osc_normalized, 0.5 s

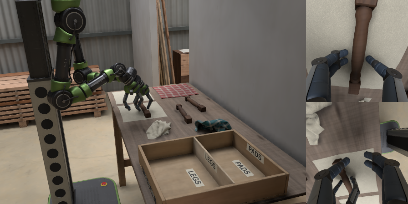R 364 -149 95, 0 0 -100, -99 15 0, 33, tips 0 -26 146, 12 25 147, -12 25 147. L 453 -4 23, 0 0 -100, 100 2 0, 42, tips 0 30 145, 12 -29 146, -12 -29 147. Base. Camera 113 -1650 685, 22 91 -35, 97 -25 -4

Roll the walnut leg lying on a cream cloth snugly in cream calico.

[-0.024, 0.051, -0.018, 0.001, 0.002, 0.029, 0.44, 0.000, -0.006, 0.000, 0.000, 0.006, 0.000, 0.000, 0.000, 0.000, -0.004, 0.006, 0.132, 0.000, 0.000, 0.000, 0.50, 0.000, -0.031, -0.003, 0.000, 0.025, -0.003, 0.000, 0.028, -0.003, 0.000, 0.000, 0.000]
